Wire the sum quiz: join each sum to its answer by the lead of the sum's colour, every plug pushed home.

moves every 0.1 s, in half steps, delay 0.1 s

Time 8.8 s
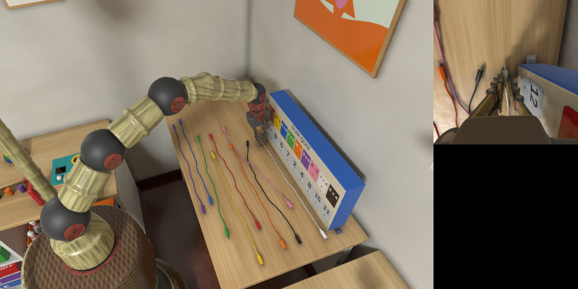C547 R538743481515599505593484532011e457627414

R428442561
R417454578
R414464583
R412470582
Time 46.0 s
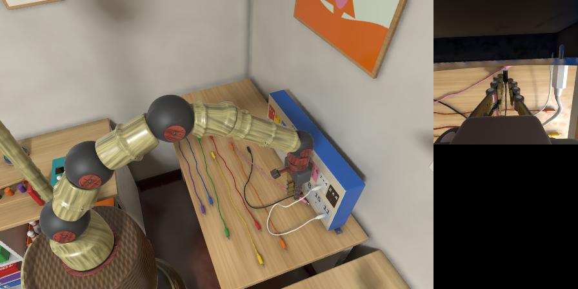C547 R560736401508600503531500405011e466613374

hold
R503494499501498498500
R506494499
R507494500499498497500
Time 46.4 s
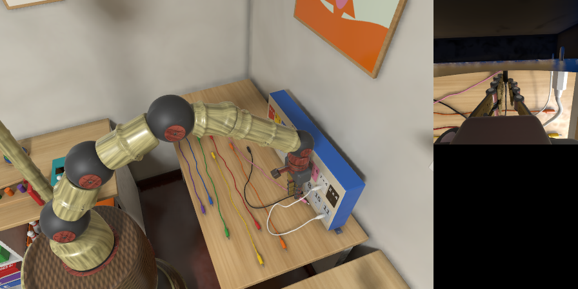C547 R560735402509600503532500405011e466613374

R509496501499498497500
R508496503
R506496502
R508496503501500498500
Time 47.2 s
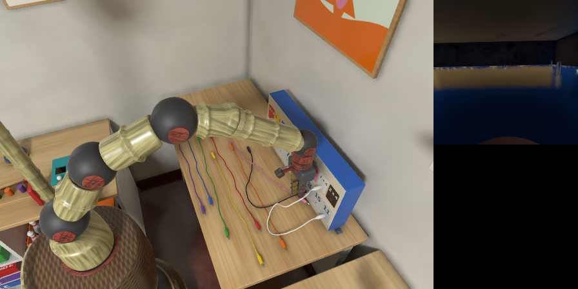C547 R564735402510599503533500406011e468615374

hold
R503492502502500494500
R504490500503500492500
hold
R506490502502500494500
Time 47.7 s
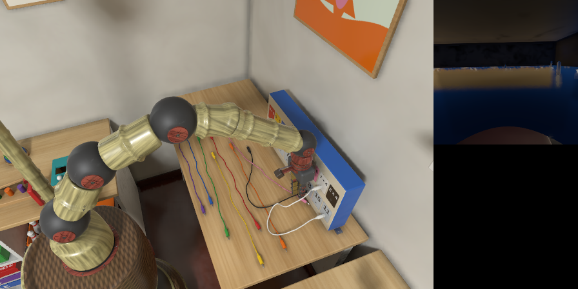C547 R564736402512599504533500406011e467614374

R510490504
R514490504
R516490505503500495500
R517488506
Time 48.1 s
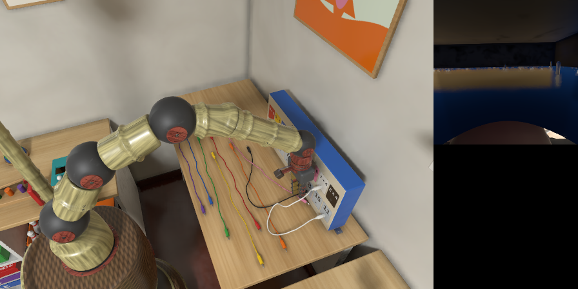C547 R564736402512599504533500406011e467615374

R520488506
hold
R516488505
hold
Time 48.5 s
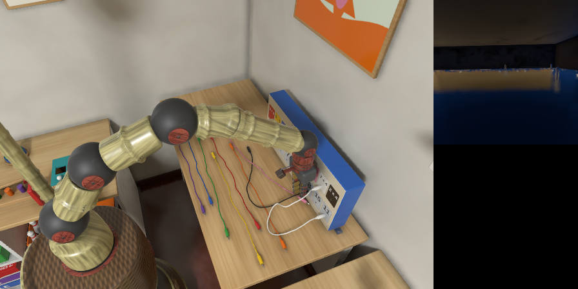C547 R566735403512599505533500406011e468616374

hold
R503494502500500496500
R496496500499500497513
R494498498
hold
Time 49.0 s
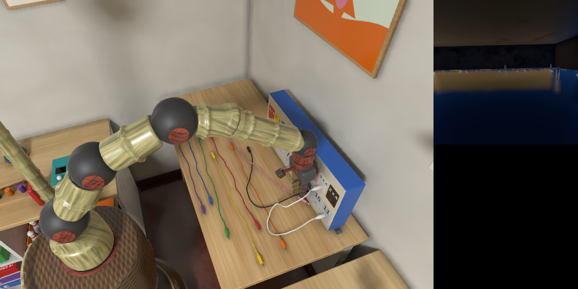C547 R566735403512599504533500406011e468615374

hold
hold
hold
R494492498
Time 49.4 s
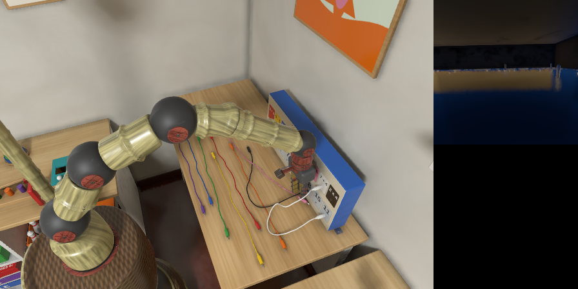C547 R565736403513599504533500406024e467614374

R483470496500498500500
R471444498502496501500
R456414513502488501500
R445406534499478502500
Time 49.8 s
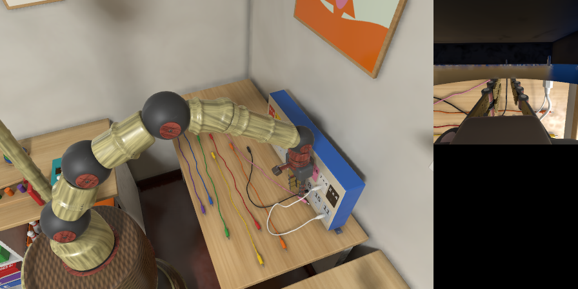C547 R561728403513599505535500406024e464610373

R434428567499466502500
R427464591501456503500
R424494604500448504500
R428510606500442504500
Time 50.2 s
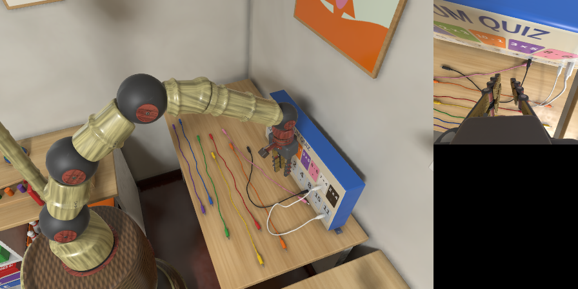C547 R547716418510599508559501419024e453600376

R429518604500440504500
R433520602501438503500
R437520599501438503500
R439520599500440504500
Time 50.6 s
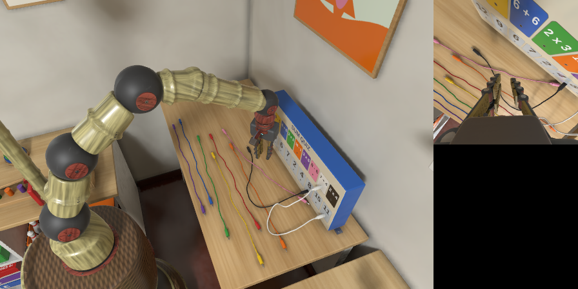C547 R532720440504599510588501453024e449600386

R440518602500440504500
R439518603501438503500
R438516605501440503500
R437514607501442503500
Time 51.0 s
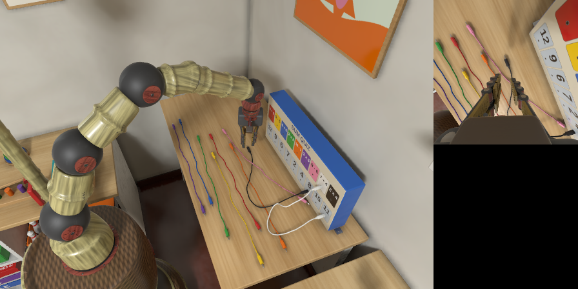C547 R519725462497600509600504497024e447605397

R436514608501446503500
R438516608501452503500
R442516603500462500500
R446516591500474500500
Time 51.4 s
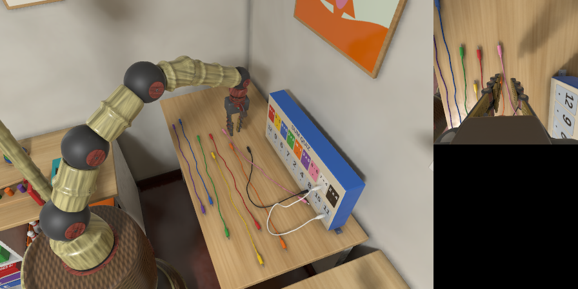C547 R506729486492600506594506534024e445613411

R456512572502486501500
R468512553
R481510533
R489508517
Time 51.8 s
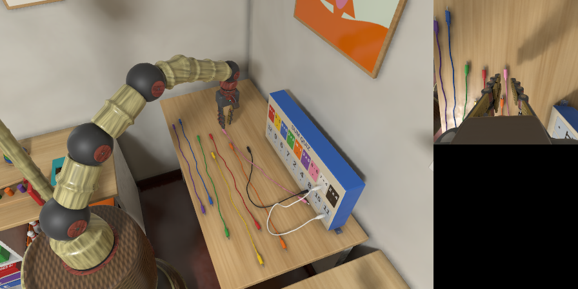C547 R498732501491600505590506543024e443620421

R495504504
R497500501
hold
R499498497
